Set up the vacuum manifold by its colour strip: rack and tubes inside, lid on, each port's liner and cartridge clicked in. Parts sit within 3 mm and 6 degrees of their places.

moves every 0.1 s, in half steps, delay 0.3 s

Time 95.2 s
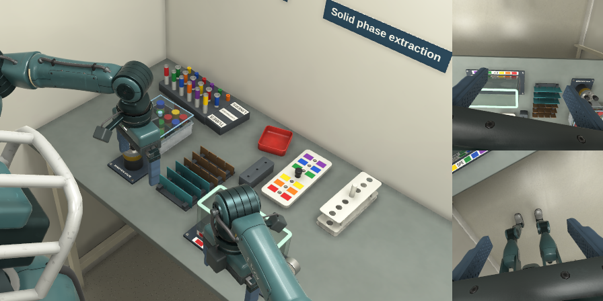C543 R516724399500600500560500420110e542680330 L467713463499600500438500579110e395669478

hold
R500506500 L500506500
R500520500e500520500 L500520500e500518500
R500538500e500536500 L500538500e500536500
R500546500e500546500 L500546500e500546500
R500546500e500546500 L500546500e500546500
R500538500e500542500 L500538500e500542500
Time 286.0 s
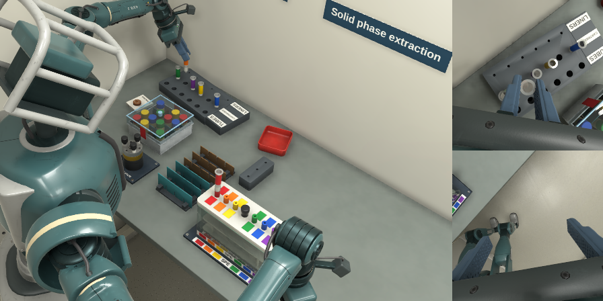C543 R541732389500600500532500405110e495701334 L483758640545589499497500400020e409702584

L527484389500516500500
L529486388498516499500
L530488386498516499500
L529488388498516499500
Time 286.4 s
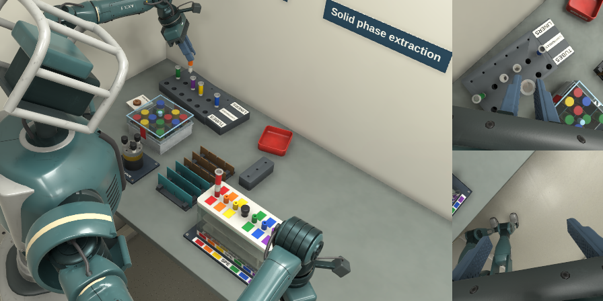C543 R541732389500600500532500405110e495701334 L488751621545589495488501401020e401703583

L529490388499514502500
Re499500502 L530490386499514502500e512486501
L529490388500514500500e517480500
L527488389498516499500
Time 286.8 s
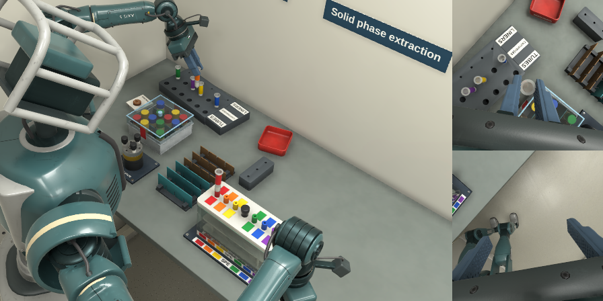C543 R541732389500600500532500405110e495701334 L494749598545589490477501403020e398704582

L529488388498516499500
L529488388499514502500
L529488388500514500500
L529488388498514499500
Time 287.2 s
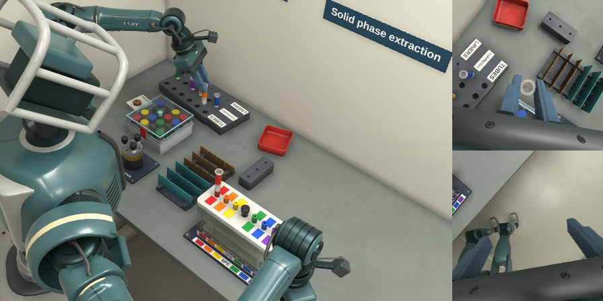C543 R541732388500600500532500405110e495701334 L501746574543589485467500406020e401701583

L529488388498516499500e561462494
L530488386500516500500
L528488385500514500500
L527488387497514500500
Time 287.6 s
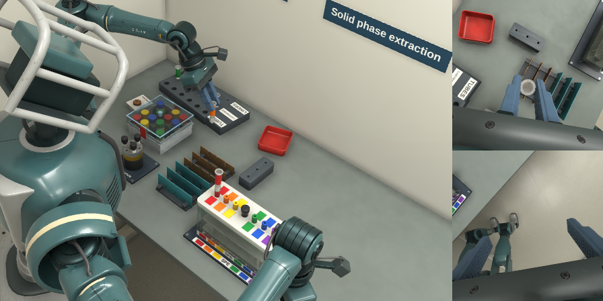C543 R541732389500600500532500405110e495701334 L507744551541589481458500409020e411696583

L527488389497514500500e581460472
L527488389498514499500
L527488389500514500500
L527488387500516500500
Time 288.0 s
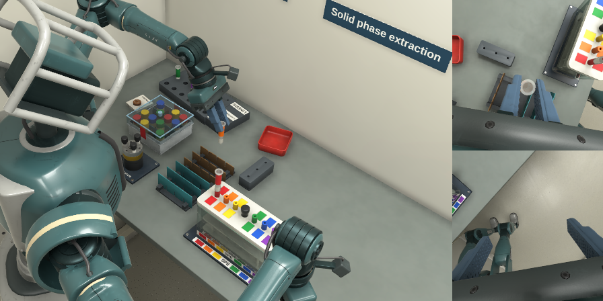C543 R541731389500600500532500405110e495701334 L514741524538589476447500415020e431685579

L525488390498516499500e580470447
L511496392498512499500e568470446
L495504400498508499500
L483508424498506499500
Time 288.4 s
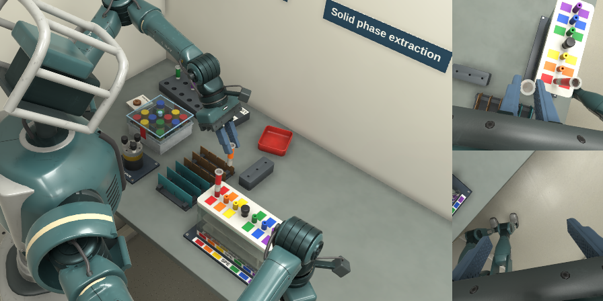C543 R541732389500600500532500405110e495701334 L520739501535589472438500421020e449678569

L481510454
L487506481
hold
L499500502
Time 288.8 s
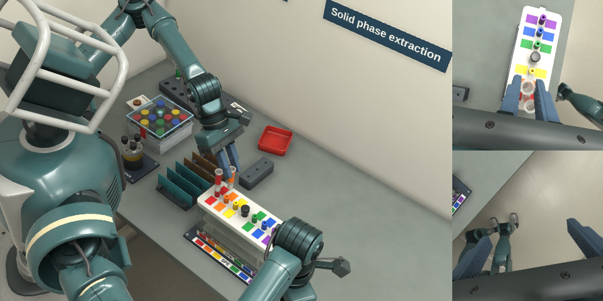C543 R541732388500600500532500405110e495701334 L519740485535589471435500424020e457675562

hold
L500502500
L498508499502500501500
L498516499503500500500
L498522499503500500500
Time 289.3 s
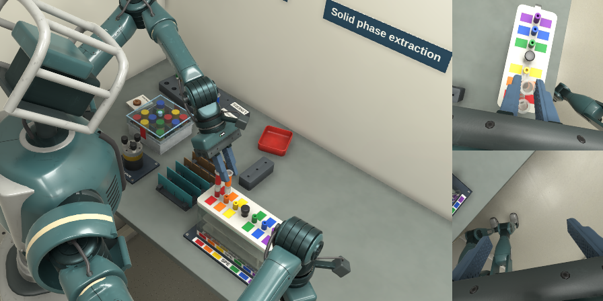C543 R541732389500600500532500405110e495701334 L518740484535589470435500424020e458674561

L500524500
L500526500
L499532502
L498530503
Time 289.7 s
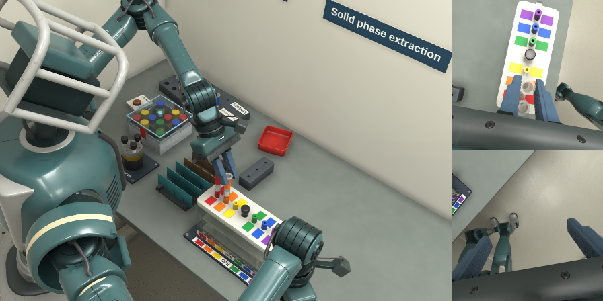C543 R541731389500600500532500405110e495701334 L517743484535589472435501424020e459675560

L498524503
hold
hold
L498512503
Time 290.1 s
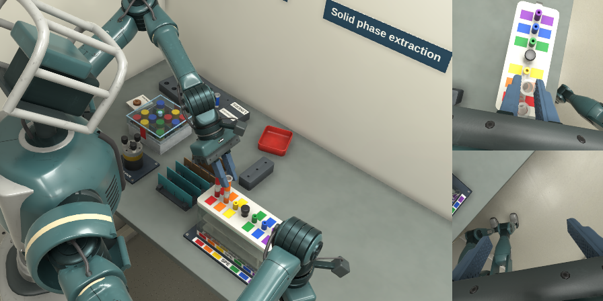C543 R541732388500600500532500405110e495701334 L518744483537588471435502424020e459676561

L498504503
L499502502
L499500502500500503512
hold
L500500500
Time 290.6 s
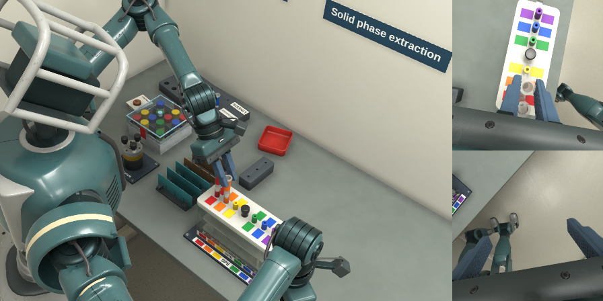C543 R541732388500600500532500405110e495702334 L517744484535589471435501424020e459676561

hold
hold
hold
hold
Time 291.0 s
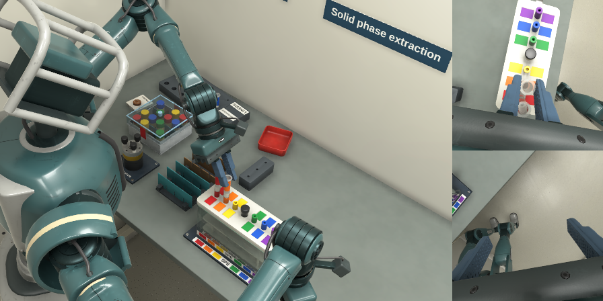C543 R541731389500600500532500405110e495701334 L517744484535589471435501424020e459676561

hold
L500498500
L500484500
L499466504e487482501
L497456528502496501503
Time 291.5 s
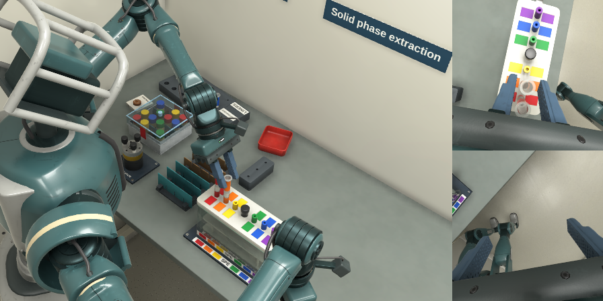C543 R541731389500600500532500405110e495701334 L517744484534589471435501424032e460676560

L493458554502492501500
L490482583500490503500
L487510604502486504500
L486526613502484504500e430530550
